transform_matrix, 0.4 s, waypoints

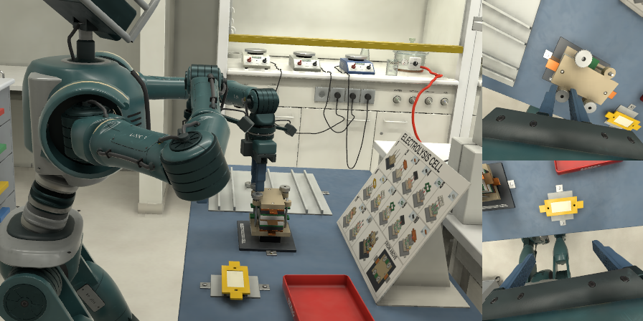R 256 -201 216, -1 0 -100, 0 -100 0, 110. L 430 65 127, 0 0 -100, 12 -99 0, 25. Base. Camera 128 -1344 619, 17 94 -29, 99 -16 5
right matrix: 1.000 -0.001 -0.009 0.256 -0.001 -1.000 -0.003 -0.201 -0.009 0.003 -1.000 0.216; gripper: 0.110
left matrix: 0.993 0.117 0.002 0.430 0.117 -0.993 0.004 0.065 0.002 -0.003 -1.000 0.127; gripper: 0.025
base: 0.000 0.000 0.000

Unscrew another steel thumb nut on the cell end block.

right matrix: 1.000 -0.001 0.000 0.256 -0.001 -1.000 0.000 -0.202 0.000 0.000 -1.000 0.216
left matrix: 0.474 0.881 -0.004 0.430 0.881 -0.474 0.006 0.063 0.003 -0.006 -1.000 0.127; gripper: 0.000
